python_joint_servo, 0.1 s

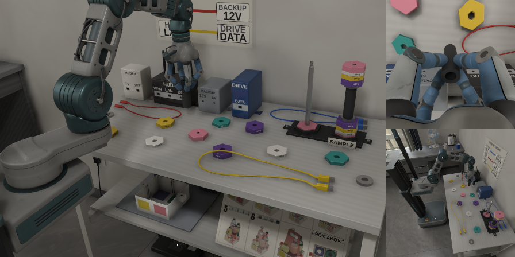R joints 21 -16 27 86 0 66 -51, 643 -96 929, 0 0 -100, 70 72 0, 21, tips 0 -20 155, 20 0 156, 0 20 156, -20 0 155. Torso joints 545. Base. Camera -444 -808 1442, 75 48 -47, 50 -86 -7
arm.servo_j([0.363, -0.279, 0.475, 1.508, 0.003, 1.159, -0.889])
arm.gripper.move(0.021)
arm.move_thumb(0.000, -0.020, 0.155)
arm.move_index(0.020, 0.000, 0.156)
arm.move_middle(0.000, 0.020, 0.156)
arm.move_ring(-0.020, 0.000, 0.155)
torso.move(0.545)
base.move(0.000, 0.000, 0.000)

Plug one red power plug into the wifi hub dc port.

arm.servo_j([0.334, -0.334, 0.342, 1.708, 0.003, 1.093, -0.805])
arm.gripper.move(0.006)
arm.move_thumb(0.000, 0.001, 0.144)
arm.move_index(-0.011, 0.000, 0.135)
arm.move_middle(0.000, -0.012, 0.136)
arm.move_ring(0.011, 0.000, 0.135)
